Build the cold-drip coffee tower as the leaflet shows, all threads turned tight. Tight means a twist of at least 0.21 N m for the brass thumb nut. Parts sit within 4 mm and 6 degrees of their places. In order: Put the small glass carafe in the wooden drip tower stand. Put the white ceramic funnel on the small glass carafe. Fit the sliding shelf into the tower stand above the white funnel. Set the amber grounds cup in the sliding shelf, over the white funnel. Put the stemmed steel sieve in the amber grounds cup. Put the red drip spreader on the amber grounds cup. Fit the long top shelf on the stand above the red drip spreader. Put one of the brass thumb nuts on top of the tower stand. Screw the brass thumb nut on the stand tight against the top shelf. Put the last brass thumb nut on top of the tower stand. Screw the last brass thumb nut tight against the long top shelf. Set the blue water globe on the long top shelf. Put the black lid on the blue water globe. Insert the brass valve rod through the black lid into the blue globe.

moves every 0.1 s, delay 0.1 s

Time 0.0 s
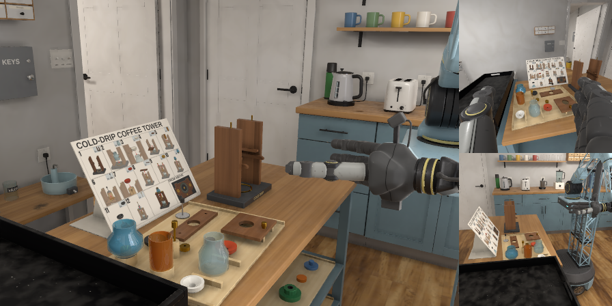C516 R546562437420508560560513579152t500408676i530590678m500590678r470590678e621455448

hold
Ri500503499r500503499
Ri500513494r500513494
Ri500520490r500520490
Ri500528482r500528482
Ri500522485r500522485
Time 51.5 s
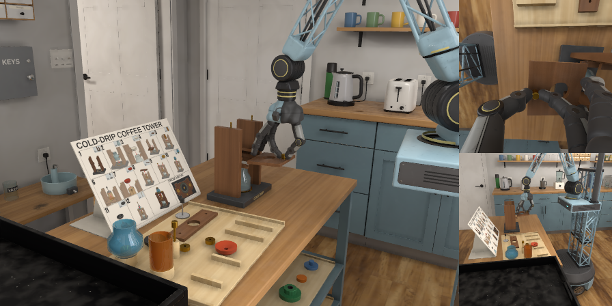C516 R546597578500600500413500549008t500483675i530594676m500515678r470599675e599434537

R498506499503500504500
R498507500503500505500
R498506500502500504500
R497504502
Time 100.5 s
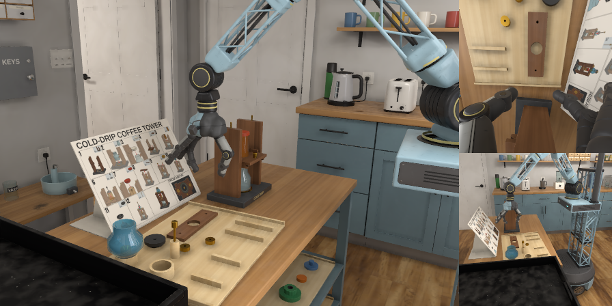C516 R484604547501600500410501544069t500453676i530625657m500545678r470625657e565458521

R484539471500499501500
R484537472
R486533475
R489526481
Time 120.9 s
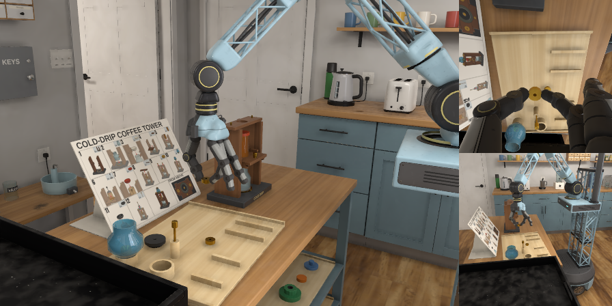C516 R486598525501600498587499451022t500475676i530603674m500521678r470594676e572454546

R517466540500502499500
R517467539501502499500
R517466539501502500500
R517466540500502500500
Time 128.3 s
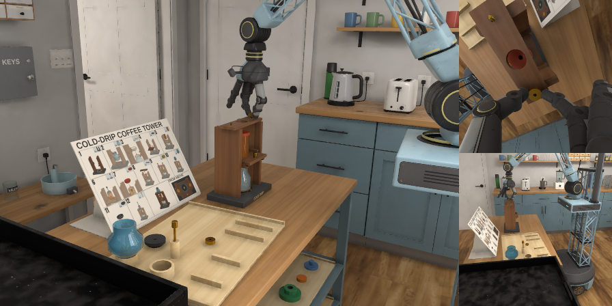C516 R520569614499600502458498591023t500475676i530613667m500521678r470604671e594438547

R500501501500546499500
R501501502500546499500
R501501502500546500500
R501500501500547500500
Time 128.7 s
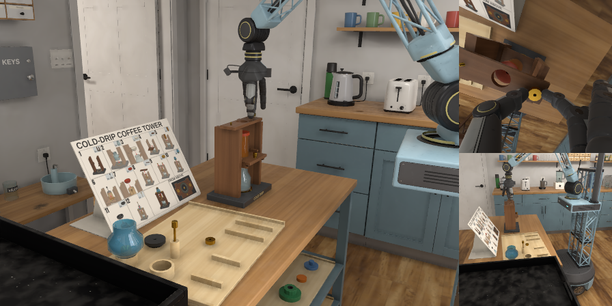C516 R520569614501600502525498597023t500474676i530613667m500521678r470604671e589440541

R501501501500548500500
R501501501500548500500
R501501500500548500500e484509484
R501501501500548500500
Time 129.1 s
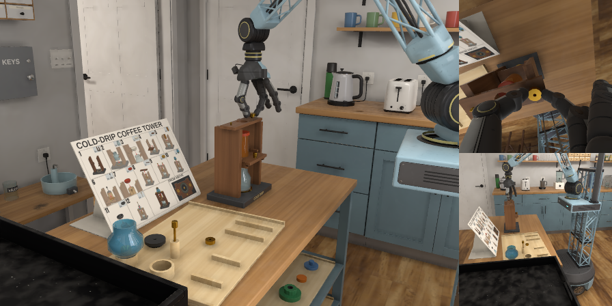C516 R520569614501600501581499558023t500474676i530613667m500521678r470604671e584443536

R501501500500548499500
R502501500500548500500
R501501500500548500500
R501501500499548500500
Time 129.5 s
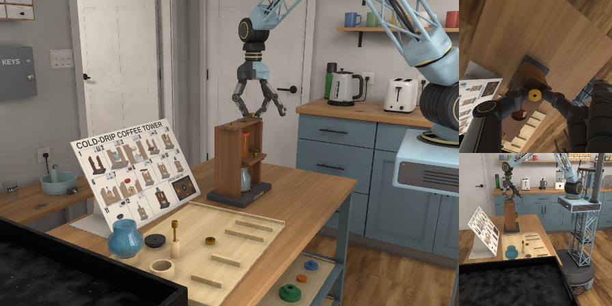C516 R521569614501600500600499491023t500474676i530613667m500521678r470604671e577447529

R501501500499546499500
R501501500500540499500
R501501500500534500500
R501501500500530500500e486514486
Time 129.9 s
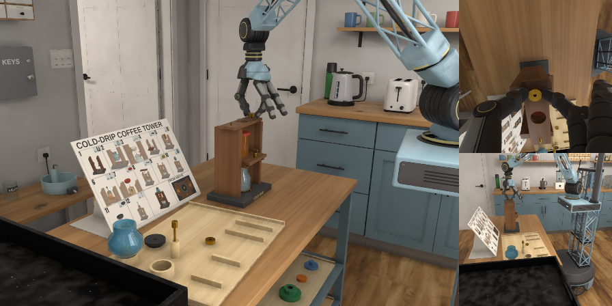C516 R521569614501600499575498434023t500475676i530613667m500521678r470604671e572452523

R501501500500522500500e485515486
R500501499500510500500
hold
hold
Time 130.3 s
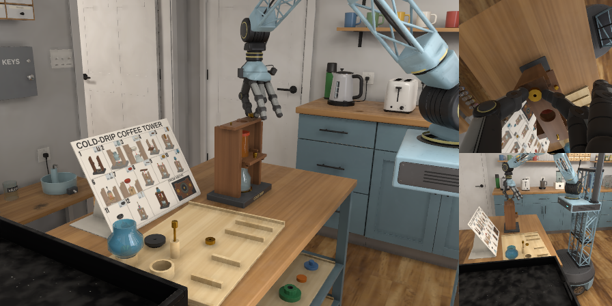C516 R521569614500600499555499417023t500475676i530613667m500521678r470604671e567456518

Rt500502499m500498499
R500500500500497500500t500499500m500499500
R500500500500493500500m500501500
R500500500500489500500m500501500
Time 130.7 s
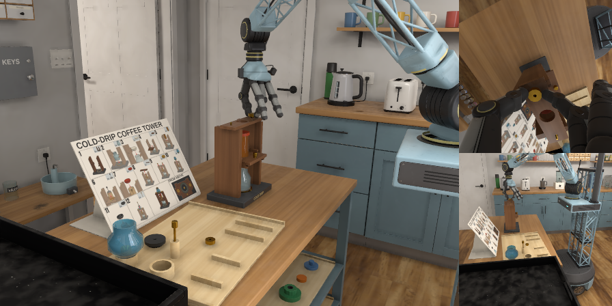C516 R521569614500600498558498418025t500474676i530613667m500522678r470604671e567456518

R500500500500480500500t500499500m500502500
R500499500500470500500t500499500
R500498500500461500500t500495500i500501499m500505500r500501499
R500498500500455500500t500494500i500506495m500506500r500510493
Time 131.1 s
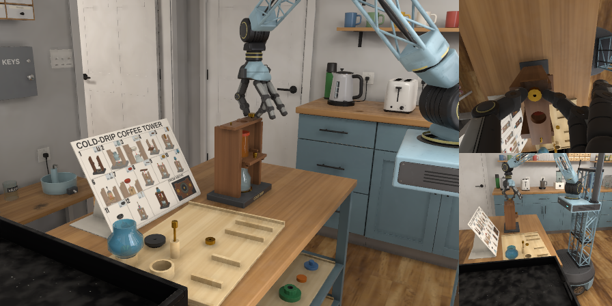C516 R521569614501600499582498443028t500473676i530613667m500524678r470604671e570453521

R501499500500453500500r500514491
R500499501500452500500t500499500i500510492m500502500r500513491
R500500500500452500500r500510493
R500500500500452501500i500509493r500507494
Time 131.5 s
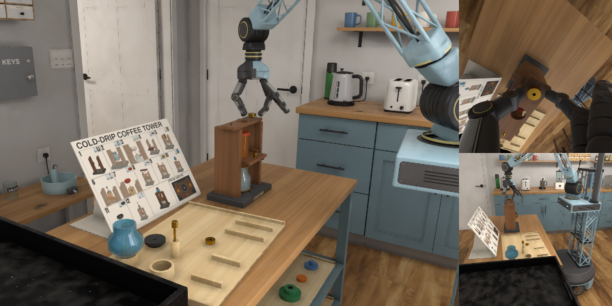C516 R521568614502600500600498509038t500468676i530617663m500529678r470618663e577448528

R500500500500452501500t500501500e515490512
R500499500500452501500i500503497r500503497
R500499500500452500500
R500499501500452500500i500503497
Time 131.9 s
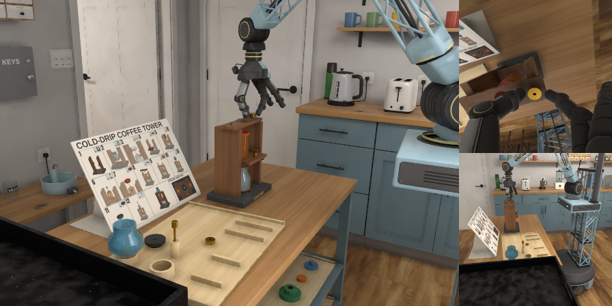C516 R521568614501600501569498572037t500469676i530622659m500529678r470624657e583443534

R500500500500453500500
R500500500500454501500
R500500500500454501500i500504496
R500499500500454500500
